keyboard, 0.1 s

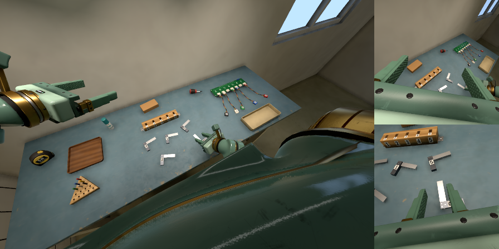R 72 598 302, -52 62 58, 74 0 67, 40. L -255 238 268, 36 41 84, 92 0 -39, 110. Camera 656, 0 84 54, 100 0 0

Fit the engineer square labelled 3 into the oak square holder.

R> a1 f7 w4
